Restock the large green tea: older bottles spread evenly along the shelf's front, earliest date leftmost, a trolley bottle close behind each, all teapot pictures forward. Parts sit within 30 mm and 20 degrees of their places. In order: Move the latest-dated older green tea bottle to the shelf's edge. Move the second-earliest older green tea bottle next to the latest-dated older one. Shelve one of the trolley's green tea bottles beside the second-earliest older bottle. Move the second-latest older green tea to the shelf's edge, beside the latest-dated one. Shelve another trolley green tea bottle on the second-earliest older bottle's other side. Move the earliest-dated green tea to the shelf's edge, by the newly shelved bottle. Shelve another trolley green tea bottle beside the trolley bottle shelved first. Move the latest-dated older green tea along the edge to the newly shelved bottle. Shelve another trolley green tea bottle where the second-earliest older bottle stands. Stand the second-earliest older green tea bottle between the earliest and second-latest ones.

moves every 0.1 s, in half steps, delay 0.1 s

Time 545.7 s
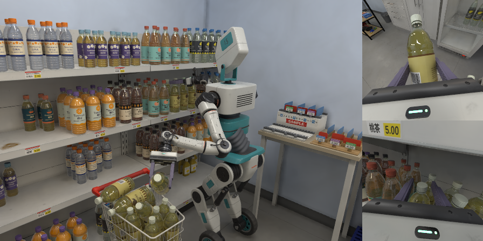C516 R484572763408514538538499593060e594610770 L477658513492560420400496508078e557632569

R518500495 L437478548501522522500
R523500493 L427474555499524526500
R528500491 L424472558498524528500
R534500489 L423472560501526527500
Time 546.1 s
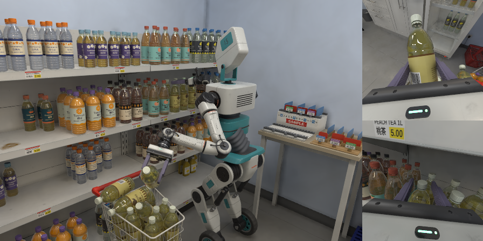C516 R488572761408514538538499593060e596611770 L463654524469556423405479524078e557634571

R536502488 L425472559501526527500
R535500485 L427472559500526529500e499518517
R533500486500498500500 L426470561500526529500
R530500483500496500500 L426470561500526529500
